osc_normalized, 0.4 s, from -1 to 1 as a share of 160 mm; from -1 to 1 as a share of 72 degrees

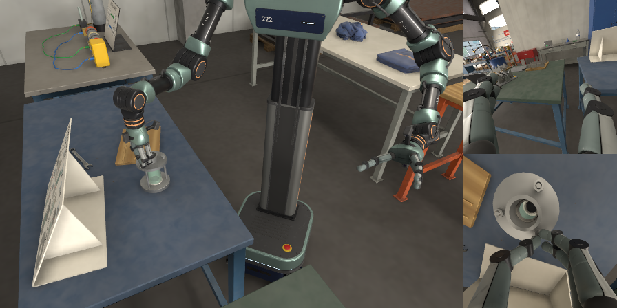R 550 -358 136, 0 0 -100, 40 92 0, 0, tips 0 -7 144, 12 7 146, -12 10 146. L 468 381 247, 91 -40 -7, -41 -87 -28, 126, tips 0 75 145, 12 -74 147, -12 -74 147. Base. Camera 1235 227 808, -75 -29 -60, -36 93 0

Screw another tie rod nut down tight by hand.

[-0.003, 0.012, 0.016, 0.000, 0.000, 0.269, 0.93, 0.000, 0.008, -0.001, 0.000, -0.002, 0.003, 0.000, 0.000, 0.000, 0.000, 0.000, 0.000, 0.000, 0.000, 0.000, -1.00, 0.000, 0.000, 0.000, 0.000, 0.000, 0.000, 0.000, 0.000, 0.000, 0.000, 0.000, 0.000]
